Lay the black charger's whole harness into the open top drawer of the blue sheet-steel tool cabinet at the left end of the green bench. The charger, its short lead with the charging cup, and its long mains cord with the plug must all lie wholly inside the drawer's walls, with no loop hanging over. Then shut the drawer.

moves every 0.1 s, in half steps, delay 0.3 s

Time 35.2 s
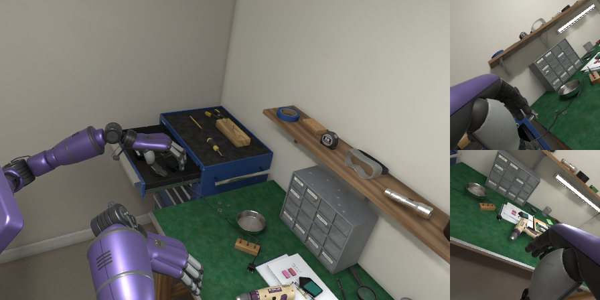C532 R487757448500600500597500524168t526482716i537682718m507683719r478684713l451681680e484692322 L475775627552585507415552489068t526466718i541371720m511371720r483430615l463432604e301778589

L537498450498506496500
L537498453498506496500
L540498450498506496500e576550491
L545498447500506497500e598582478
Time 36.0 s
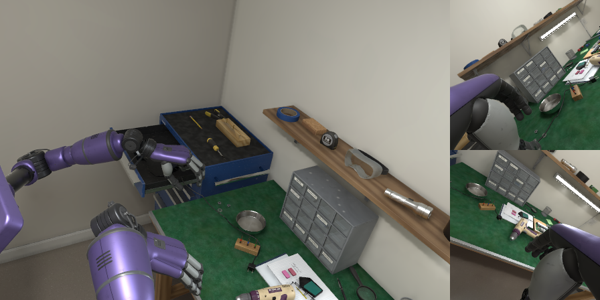C532 R487757448500600500597500524168t526482716i537682718m507683719r478684713l451681680e484692322 L498775602547588502412547497068t526466718i541371720m511371720r483430615l463432604e320771594

L571496421500508506500
L573498423502508507500
L575500420502508510500
L577502418501508511500
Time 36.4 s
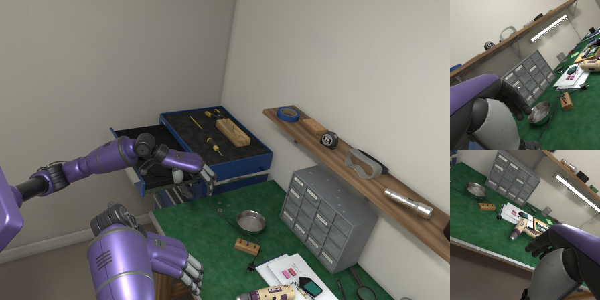C532 R487757448500600500597500524168t526482716i537682718m507683719r478684713l451681680e484692322 L512775587542591499409542502068t526466718i541371720m511371720r483430615l463432604e342780589

L579504415502508513500
L581508414504508514500
L582510415505508512500
L582512415503506511500
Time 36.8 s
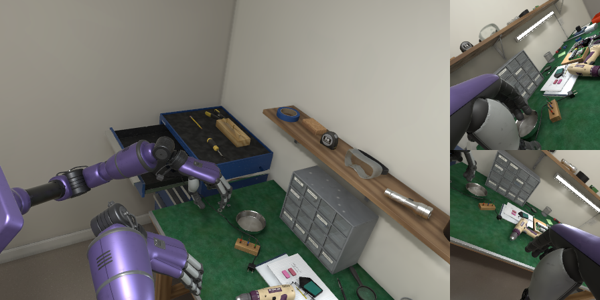C532 R487757448500600500597500524168t526482716i537682718m507683719r478684713l451681680e484692322 L526776573533594497406533507068t526466718i541371720m511371720r483430615l463432604e368778583

L579516415503506508500
L578520414503506506500
L572532417504504504500
L570544420504502501500
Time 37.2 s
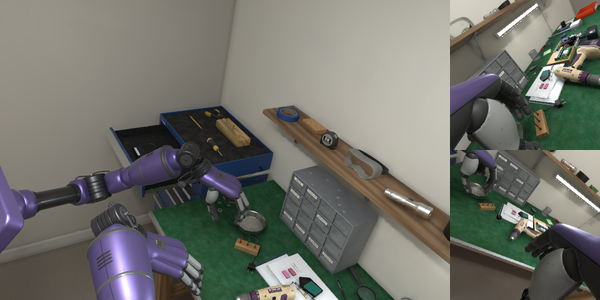C532 R487757448500600500597500524168t526482716i537682718m507683719r478684713l451681680e484692322 L545779553517599496403517514068t526466718i541371720m511371720r483430615l463432604e395771570

L563556425503502497500
L555562434503502497500
L541556448
L528540463
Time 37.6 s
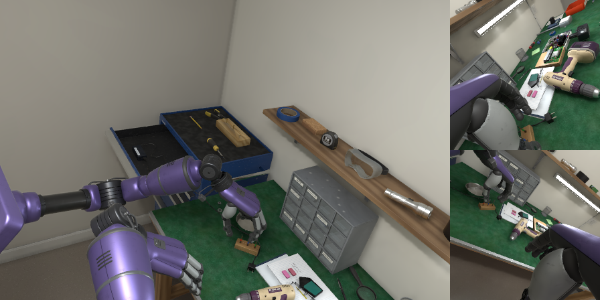C532 R487757448500600500597500524168t526482716i537682718m507683719r478684713l451681680e484692322 L561785536508600497402508519068t526466718i541371720m511371720r483430615l463432604e414766556

L510520482
L500508497
hold
hold
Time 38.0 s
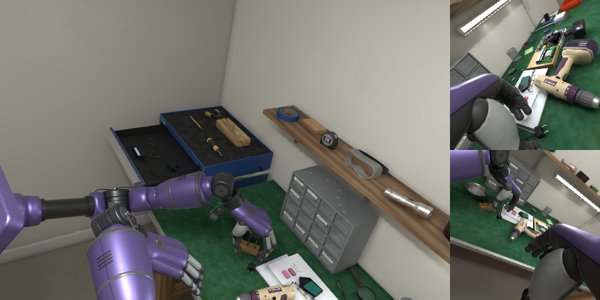C532 R487757448500600500597500524168t526482716i537682718m507683719r478684713l451681680e484692322 L571796524506600498402507521068t526466718i541371720m511371720r483430615l463432604e421767546

hold
hold
L496496502
hold
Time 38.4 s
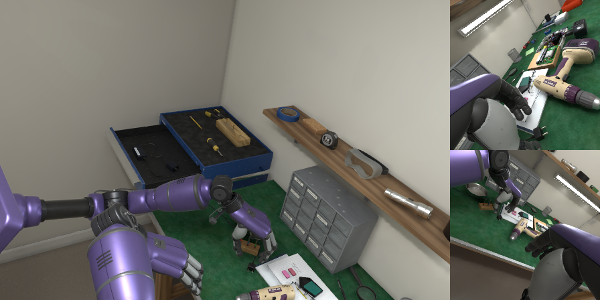C532 R487757448500600500597500524168t526482716i537682718m507683719r478684713l451681680e484692322 L572797524509600498402509520068t526466718i541371720m511371720r483430615l463432604e420769546

L499498501
hold
hold
L499498499t500498500i500501500m500502500
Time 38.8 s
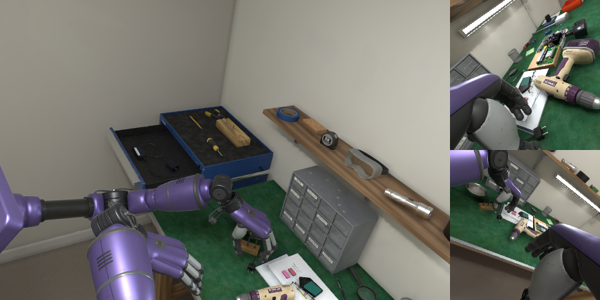C532 R487757448500600500597500524168t526482716i537682718m507683719r478684713l451681680e484692322 L572797524509600498403509520068t526466718i541371720m511371720r483430615l463432604e420770546

L504514498501502501500t500494500i500505500m500506500
L511532499i500505500
L514546499500502503500t500494500i500505500m500506500
L510548501t500495500i500505500m500506500
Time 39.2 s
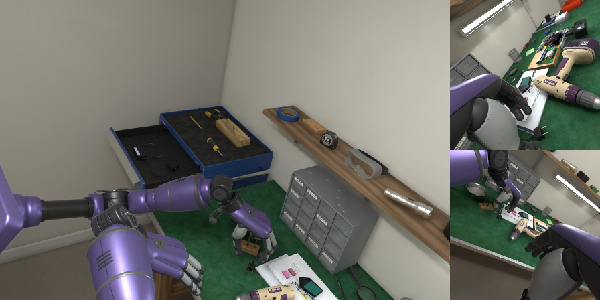C532 R487757448500600500597500524168t526482716i537682718m507683719r478684713l451681680e484692322 L572797525509600498403509520067t526465718i541372720m511371720r483430615l463432604e420769546

L506542500t500495500i500505500m500506500
L503534500501500499500t500495500i500505500m500506500
L499532499t500495500i500505500m500506500
L497530497t500494500i500505500m500506500
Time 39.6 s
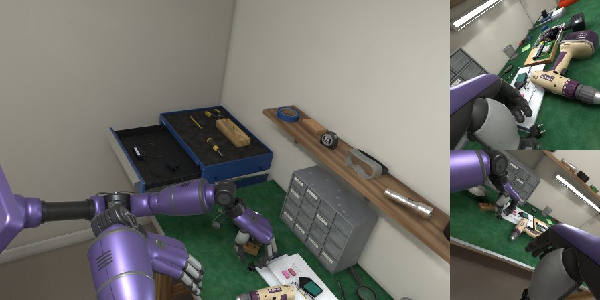C532 R487757448500600500597500524168t526482716i537682718m507683719r478684713l451681680e484692322 L575806525506600498403506522052t526458718i541378720m511380720r483430615l463432604e422770543

L497518497t500494500i500505500m500506500
Lt500494500i500505500m500506500
Lt500494500i500506500m500505500
L496502502500500500500t500499500i500506500m500501500
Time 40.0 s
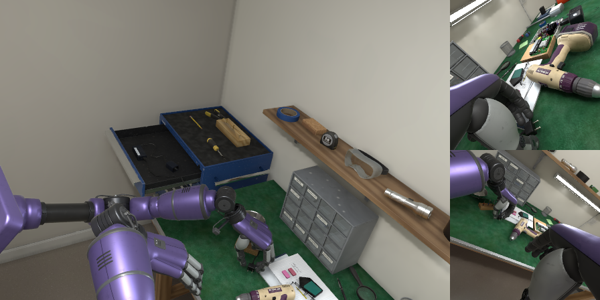C532 R487757448500600500597500524168t526482716i537682718m507683719r478684713l451681680e484692322 L575814525506600498403506522038t526451718i541385720m511388720r483430615l463432604e422773542

Lt500500499i500506500m500500499
Lt500496499i500501500m500502499
Lt501487497i499503498m500506498r500500498l501500498
Lt501479495i499507497m499510497r500500495l501499495
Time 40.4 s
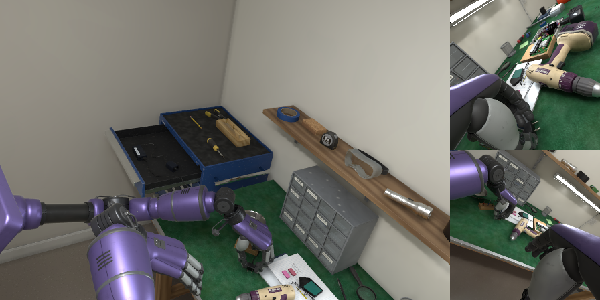C532 R487757448500600500597500524168t526482716i537682718m507683719r478684713l451681680e484692322 L576814525507600499403507522029t527447719i541392720m511391720r483430615l463432604e421774542

L496500499t502475493i498511497m499513496r500500495
Li498511497r500500495l501499496
Lr500499495l501499496
Lr500499495l501499496
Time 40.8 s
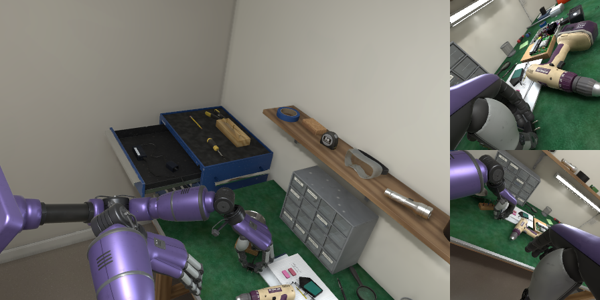C532 R487757448500600500597500524168t526482716i537682718m507683719r478684713l451681680e484692322 L576814525507600498403507523027t527445718i541393719m511391719r483430613l463431602e421774542

L497496500r500499495l500499496
L499478504500500500500r499499495l500499496
L502452507499500499500e522464488
L501418511498500496500r499499496l500499496
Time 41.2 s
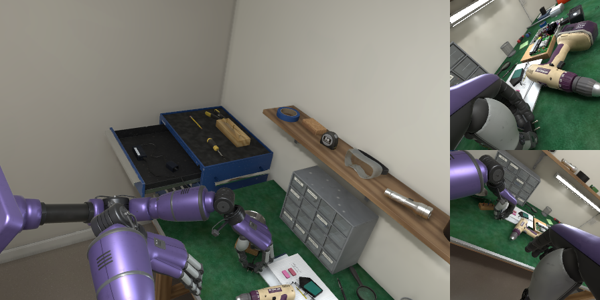C532 R487757448500600500597500524168t526482716i537682718m507683719r478684713l451681680e484692322 L576814525507600499403507522026t527445718i541393720m511392720r483429606l463430596e421774542

L498396517500500494500
L493388520498498496500t501477493r500498497l500499498
L486388522498494496500
L476390524498490496500r500497499
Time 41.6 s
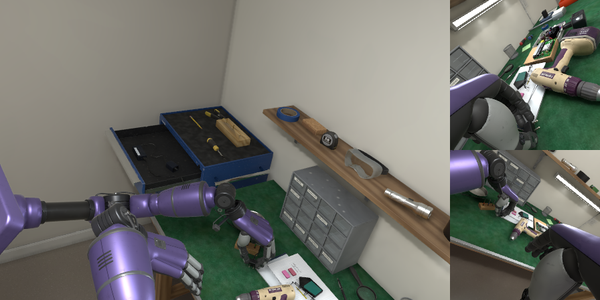C532 R487757448500600500597500524168t526482716i537682718m507683719r478684713l451681680e484692322 L576806526508600498403509522026t527445718i541393720m511392720r482429601l462428591e422770544

L467392527500486497500
L459396533500484497500
L454398533497484497500e491462522
L443408540498484496500
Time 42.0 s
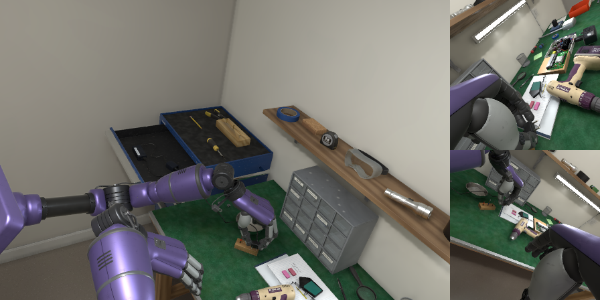C532 R487757448500600500597500524168t526482716i537682718m507683719r478684713l451681680e484692322 L575785530512599498403513519026t527445718i541393720m511392720r483427598l461427589e421762548

L436414544498486496500
L427422545498488496500
L422430548498488496500
L419442548498488496500
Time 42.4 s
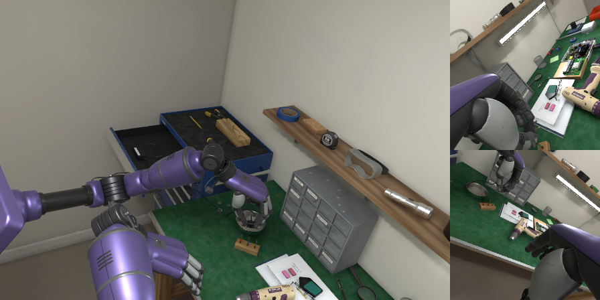C532 R487757448500600500597500524168t526482716i537682718m507683719r478684713l451681680e484692322 L566763537517598499402517507026t527445718i541393720m511392720r483425598l461427589e415757557

L426454543500490497500
L455474526499496501500
hold
L500504500
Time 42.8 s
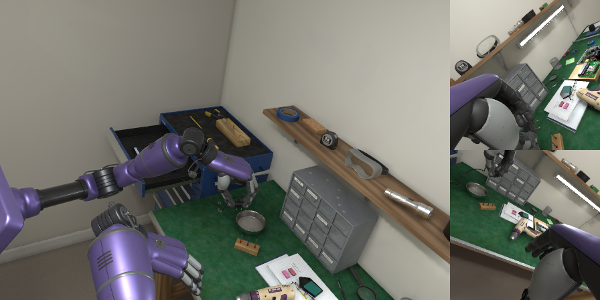C532 R487757448500600500597500524168t526482716i537682718m507683719r478684713l451681680e484692322 L551747547525597502403525496026t527445718i541393720m511392720r483425598l461427589e404758568

hold
hold
hold
hold
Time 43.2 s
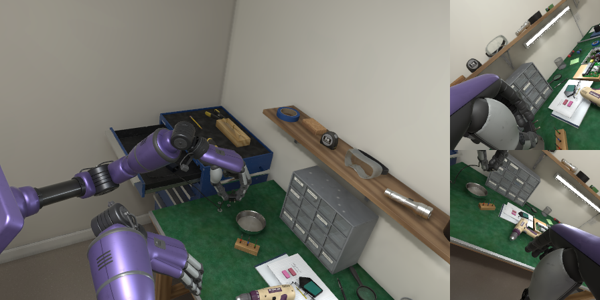C532 R487757448500600500597500524168t526482716i537682718m507683719r478684713l451681680e484692322 L543743552526597502404526493026t527445718i541393720m511392720r483425598l461427589e400758571

hold
hold
hold
hold
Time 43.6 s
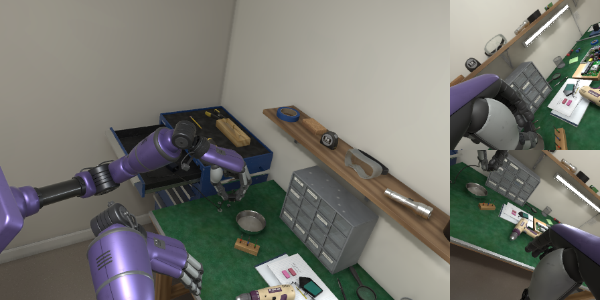C532 R487757448500600500597500524168t526482716i537682718m507683719r478684713l451681680e484692322 L543743552525597502404525493026t527445718i541393720m511392720r483425598l461427589e401757571

hold
hold
L466482505500492497500
L433464512501486496500
L409448520502482491500
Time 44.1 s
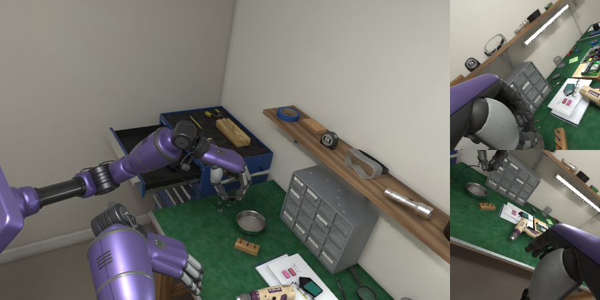C532 R487757448500600500597500524168t526482716i537682718m507683719r478684713l451681680e484692322 L543743552525597502403525493026t527445718i541393720m511392720r483425598l461427589e401757571

L403448523501482493500
L404456529500482497500t500477493i499511496m500512495r499499499
L404460535501482501500e462482527
L403460542501484501500
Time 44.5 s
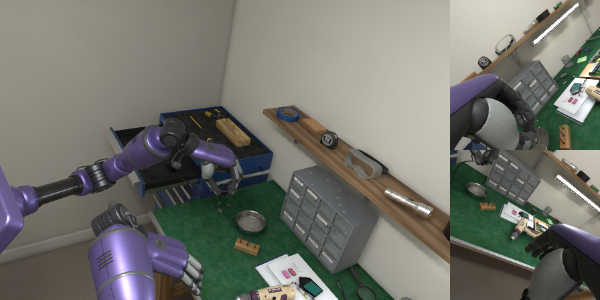C532 R487757448500600500597500524168t526481716i537682718m507683719r478684713l451681680e484692322 L534738554528596505405529486026t527445718i541393720m511392720r483425598l461427589e393758576

L402462546500484503500
L405474554500486503500
L410484561500488503500
L411492568499492504500
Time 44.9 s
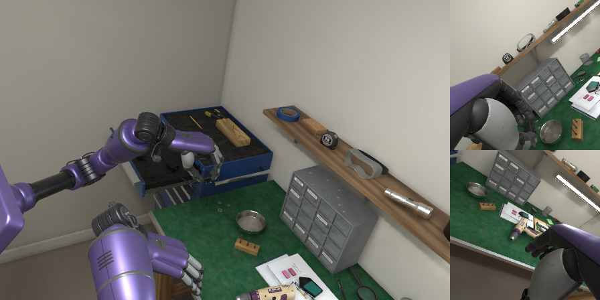C532 R487757448500600500597500524168t526481716i537682718m507683719r478684713l451681680e484692322 L512728562535593512411537471026t527445718i542394719m511392720r482425598l461427589e379757584

L414496574499494504500
L418502579500494503500
L422506583500494503500
L428506583500494503500
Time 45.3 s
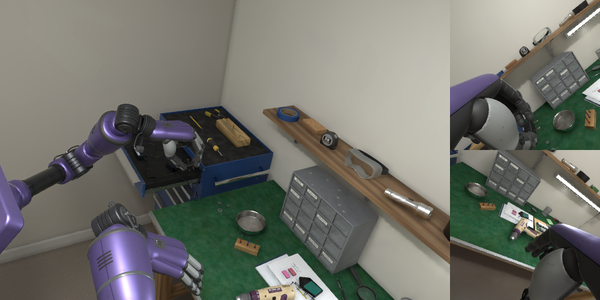C532 R487757448500600500597500524168t526481716i537682718m507683719r478684713l451681680e484692322 L493724574536592515415539464026t527445718i542394719m511392720r482425598l461427589e362756592

L432506581500494503500
L441506574500494503500
L448508566
L453508560500496503500e470506500
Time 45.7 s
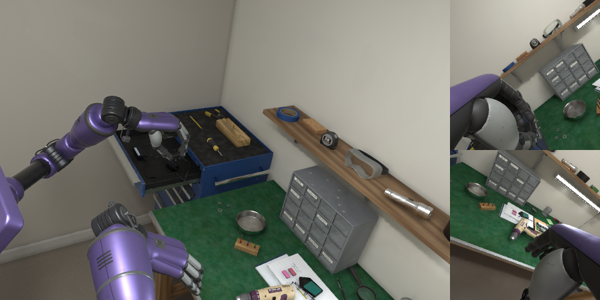C532 R487757448500600500597500524168t526481716i537682718m507683719r478684713l451681680e484692322 L477725591536592517417539461026t526445718i542394719m511392720r482425598l461427589e338754597

L451508566501496501500e510546492
L449510575501494501500e543578485
L449516583e536564487
L451516587e512530492
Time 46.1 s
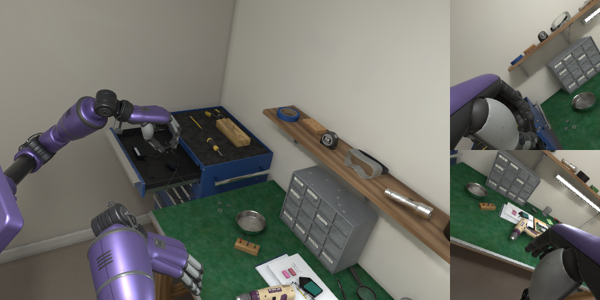C532 R487757448500600500597500524168t526481716i537682718m507683719r478684713l451681680e484692322 L466726606535592517417539460026t526445718i542394719m511392720r482425598l461427589e320751598

L451510587
L452508592
L454512593
L455518594
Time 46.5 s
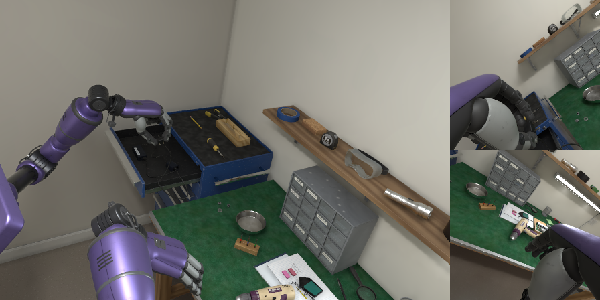C532 R487757448500600500597500524168t526481716i537682718m507683719r478684713l451681680e484692322 L455728624537591518419541458026t526445718i542394719m511392720r482425598l461427589e323769594

L455520594
L455520597
L457522596
L458526594
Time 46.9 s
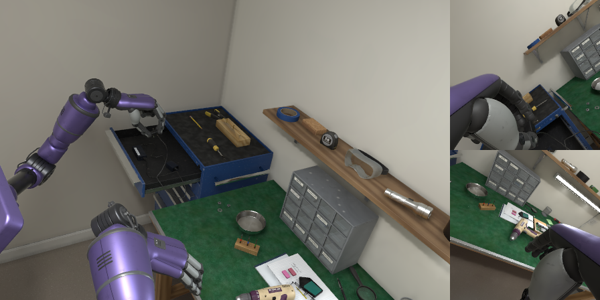C532 R487757448500600500597500524168t526481716i537682718m507683719r478684713l451681680e484692322 L446731642536592517418540458026t526445718i542394719m511392720r482425598l461427589e321772593

L458528594
L459530595
L459530595
L462532595
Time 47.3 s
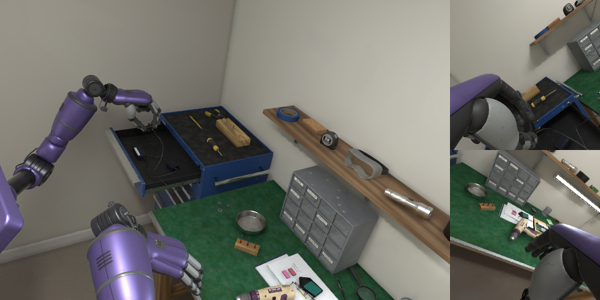C532 R487757448500600500597500524168t526481716i537682718m507683719r478684713l451681680e484692322 L437736663535592517418539459026t526445718i542394719m511392720r482425598l461427589e320773593

L464534597
L465538595
L465538595
L468540595t502477494m499513495
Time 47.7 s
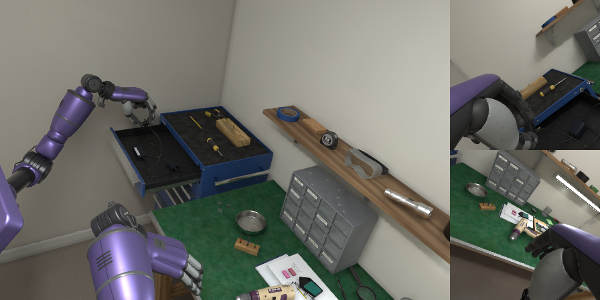C532 R487757448500600500597500524168t526481716i537682718m507683719r478684713l451681680e484692322 L427744686535592516418539459026t526445718i542394719m511392720r482425598l461427589e318770594

L471538592
L476536581
L482524559e517476505
L490510529e510492504
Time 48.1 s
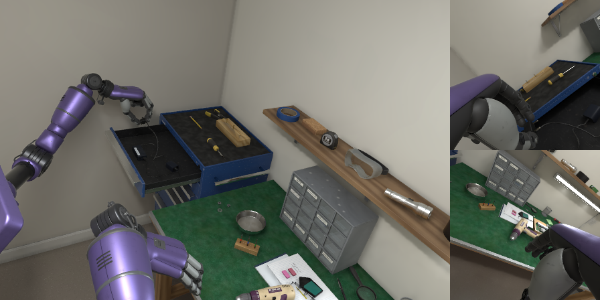C532 R487757448500600500597500524168t526481716i537682718m507683719r478684713l451681680e484692322 L420753707534593515417538459026t527445718i542394719m511392720r482425598l461427589e318761596

hold
hold
hold
hold
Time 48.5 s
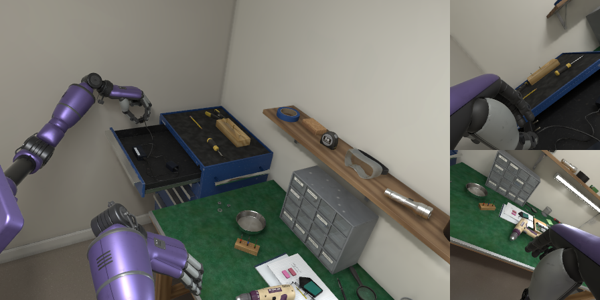C532 R487757448500600500597500524168t526481716i537682718m507683719r478684713l451681680e484692322 L416759720535593515417538458026t527445718i542394719m511392720r482425598l461427589e320752598

hold
hold
L517522499
L540546501
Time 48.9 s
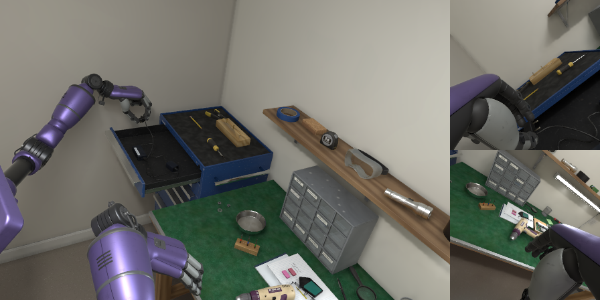C532 R487757448500600500597500524168t526481716i537682718m507683719r478684713l451681680e484692322 L417759721534592519418539458026t527445718i542394719m511392720r482425598l461427589e319754598

L561572498500502500500
L565576494501504501500
L562576486503506500500
L556570480503506500500
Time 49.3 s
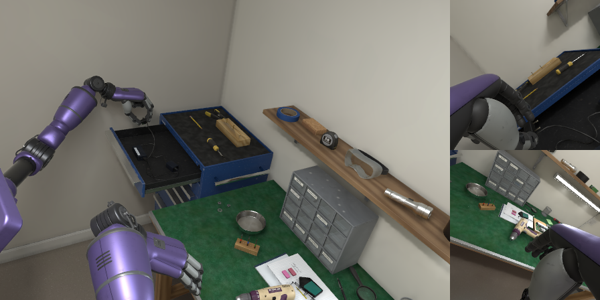C532 R487757448500600500597500524168t526481716i537682718m507683719r478684713l451681680e484692322 L421763721534592518418539458026t527445718i542394719m511392720r482425598l461427589e322755598

L547568475501508501500
L541562470499510504500
L536554463497514506500
L533550457496516510500
